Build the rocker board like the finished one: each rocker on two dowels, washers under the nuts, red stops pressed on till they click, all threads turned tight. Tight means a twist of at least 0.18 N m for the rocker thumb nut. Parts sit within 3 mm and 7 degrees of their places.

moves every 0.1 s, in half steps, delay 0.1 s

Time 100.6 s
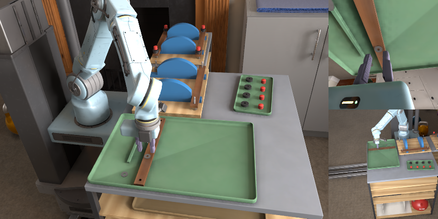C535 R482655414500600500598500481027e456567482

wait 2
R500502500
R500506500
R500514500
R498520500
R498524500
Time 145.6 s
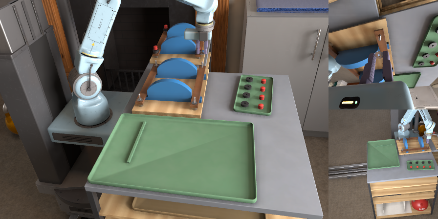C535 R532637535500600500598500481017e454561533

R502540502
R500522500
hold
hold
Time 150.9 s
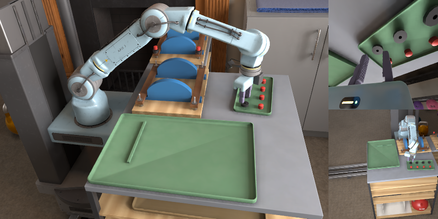C535 R566656480500600500563500577035e489589502

hold
hold
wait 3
R500502500
R500506502
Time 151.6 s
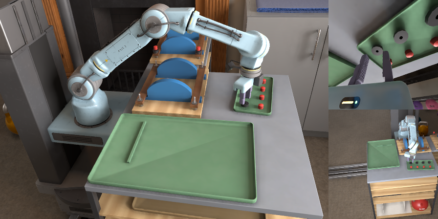C535 R566656480500600500563500577035e489589501

R502510502
R500516502
R498520500
R496520497
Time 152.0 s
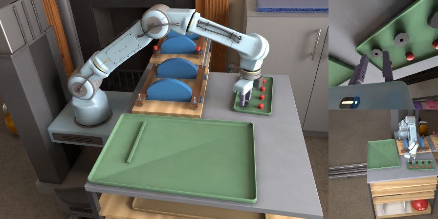C535 R566659480500600500563500577035e490589502

R499514496
R498506498498500498500
R500502500
R500500500
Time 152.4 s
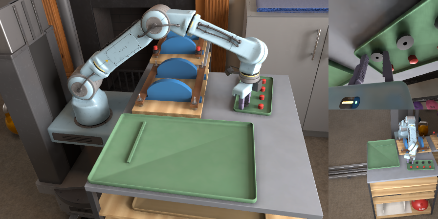C535 R565662480501600500563500577035e490589501

hold
R500500500500500500466
R500500500
hold
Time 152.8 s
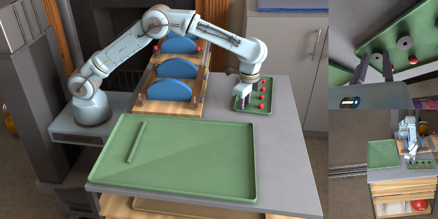C535 R566662480501600499563500577029e490589502

hold
hold
hold
hold
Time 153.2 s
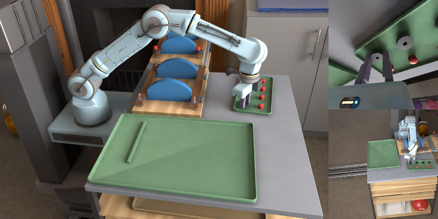C535 R566662480501600499563500577025e490589501

hold
R498482500
R492466501500498500500
R469466502500488500500
R445474504500474502500
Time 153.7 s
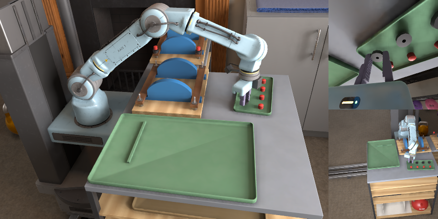C535 R565658480501600499563500578025e488588502

R421468505502462500500
R406464507502456500500
R398462508500454502500
R396464507500452502500
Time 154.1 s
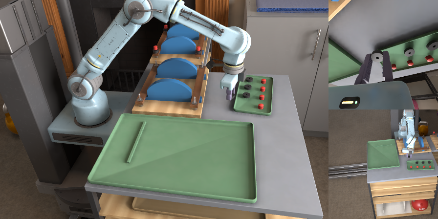C535 R549651481501600500541499591025e474574502

R396464507500452502500
R396462505500452500500
R396462507500452500500
R398464506500454502500
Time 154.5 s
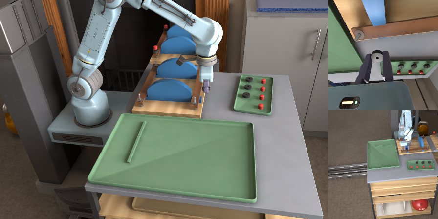C535 R526643482501600500505500600025e454560503

R400464508500454502500
R398462506502452502500
R398464508502452502500
R398464506500450500500
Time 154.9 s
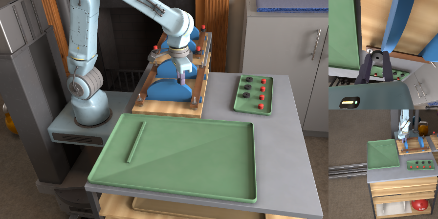C535 R503635484500600500470500595025e432552507

R400468506500446500500
R408476505502444502500
R428490506502454502500
R445504504500468500500
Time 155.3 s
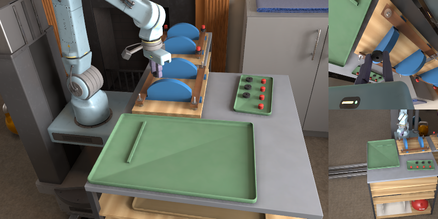C535 R482629485500600500435500576025e412550515

R457522502500484500500
R464534501
R476542501
R486546502
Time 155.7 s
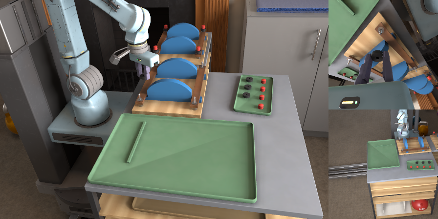C535 R471633485500600500424500565025e404550518

R492546501
R496538499
R500522500
R500508500
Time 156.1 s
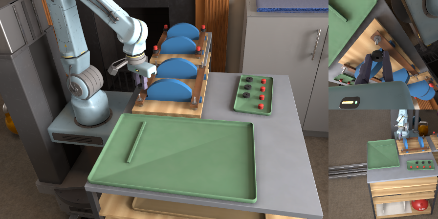C535 R469642486500600500424500565025e407550517

hold
hold
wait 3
R495500493
R490502486
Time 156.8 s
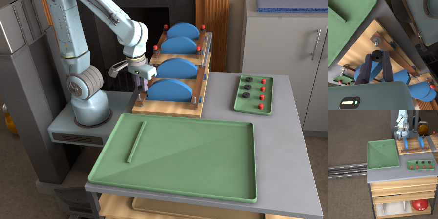C535 R469643486500600500424500565025e407550517

R490504486
R491506491498500498500
R495506493
R497508495
